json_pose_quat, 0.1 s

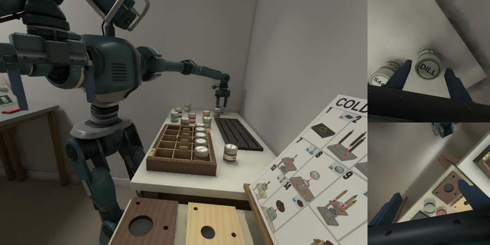R 258 -361 263, -1 0 -100, 26 97 0, 110. L 368 711 68, 0 0 -100, 54 84 0, 65. Base. Camera 649 -575 347, -39 86 -32, 90 43 5
{"right": {"position": [0.258, -0.361, 0.263], "rotation": [0.003, -0.131, -0.991, 0.001], "gripper": 0.110}, "left": {"position": [0.368, 0.711, 0.068], "rotation": [0.003, 0.284, 0.959, -0.001], "gripper": 0.065}, "base": [0.000, 0.000, 0.000]}

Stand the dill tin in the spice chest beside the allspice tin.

{"left": {"position": [0.368, 0.711, 0.060], "gripper": 0.042}}
